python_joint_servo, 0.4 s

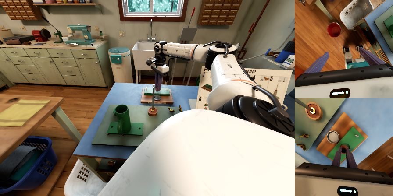R joints 108 79 -115 68 -84 85 -77, 416 -621 73, 0 0 -100, 91 -42 0, 18. L joints 119 43 -82 115 122 -105 78, 338 158 288, 0 0 -100, 0 -100 0, 128. Torso joints 376. Base. Head -55 40. Camera 119 -69 494, 44 -62 -65, -82 -58 0
right.servo_j([1.886, 1.371, -2.004, 1.184, -1.463, 1.482, -1.348])
right.gripper.move(0.018)
left.servo_j([2.078, 0.743, -1.433, 1.999, 2.127, -1.828, 1.360])
left.gripper.move(0.128)
torso.move(0.376)
base.move(0.000, 0.000, 0.000)
head.move(-0.957, 0.701)

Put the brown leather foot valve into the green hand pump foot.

right.servo_j([1.855, 1.359, -2.009, 1.182, -1.457, 1.442, -1.339])
right.gripper.move(0.000)
